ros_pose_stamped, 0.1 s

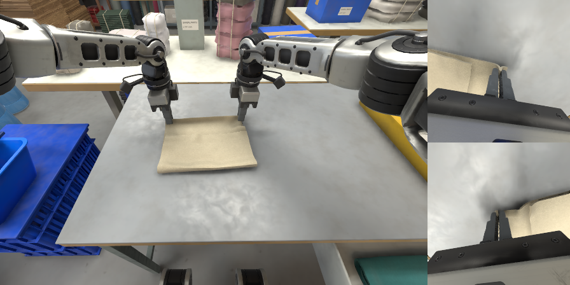R 578 -89 765, -2 5 -100, -100 -5 2, 4. L 563 142 765, -2 -5 -100, 100 6 -3, 4. Base. Head 0 49. Camera 118 0 1158, 66 0 -75, 0 -100 0
right_pose: {position: {x: 0.5779, y: -0.0888, z: 0.7647}, orientation: {x: -0.724, y: 0.689, z: 0.025, w: 0.010}}
right_gripper: {position: 0.0043}
left_pose: {position: {x: 0.5630, y: 0.1423, z: 0.7649}, orientation: {x: 0.686, y: 0.727, z: -0.026, w: 0.008}}
left_gripper: {position: 0.0045}
base: {forward: 0.0000, left: 0.0000, turn_left: 0.000}
head: {pan: 0.000, tilt: 0.850}

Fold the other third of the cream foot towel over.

right_pose: {position: {x: 0.5689, y: -0.0893, z: 0.7877}, orientation: {x: -0.726, y: 0.687, z: 0.019, w: 0.019}}
right_gripper: {position: 0.0000}
left_pose: {position: {x: 0.5550, y: 0.1410, z: 0.7859}, orientation: {x: 0.687, y: 0.726, z: -0.019, w: 0.024}}
left_gripper: {position: 0.0039}
base: {forward: -0.0002, left: 0.0000, turn_left: 0.000}
head: {pan: 0.000, tilt: 0.848}
